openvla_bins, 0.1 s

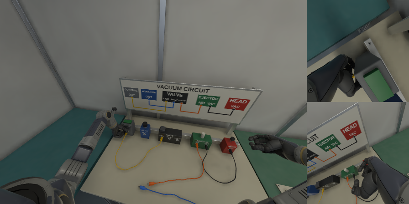R 422 179 457, -71 24 66, 64 -17 75, 14, tips 17 26 106, 17 68 108, 7 44 74, -10 40 66, -21 40 59. L -196 237 776, 82 47 33, 57 -57 -59, 1, tips 16 -35 106, 18 -58 109, 6 -45 63, -10 -43 56, -22 -42 50. Base. Camera 682, 0 -82 -57

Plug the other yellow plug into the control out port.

128 128 128 128 128 128 37 128 128 128 128 128 128 128 128 128 128 128 128 128 128 128 128 128 128 128 128 128 0 128 128 128 128 128 128 128 128 128 128 128 128 128 128 128 128 128 128
